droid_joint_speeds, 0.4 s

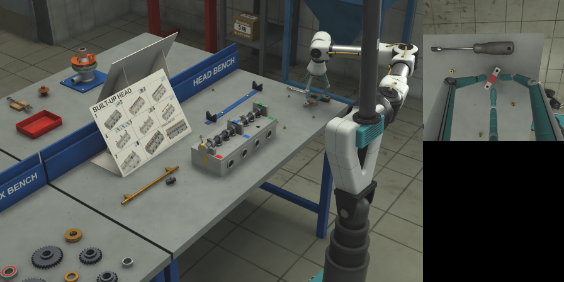R joints 107 76 -105 100 87 -81 -132, 566 -539 46, 10 -4 -99, -91 41 -11, 35, tips 0 -24 200, 20 12 200, -21 12 199. Torso joints 279. Base. Camera -777 1517 1388, 58 -60 -54, -72 -69 -2

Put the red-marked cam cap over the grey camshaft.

[-0.05, -0.02, -0.02, -0.03, -0.01, 0.07, -0.03, 0.80, 0.000, 0.000, 0.000, 0.000, 0.000, 0.000, 0.000, 0.000, 0.000, 0.000, 0.000, 0.000, 0.000]
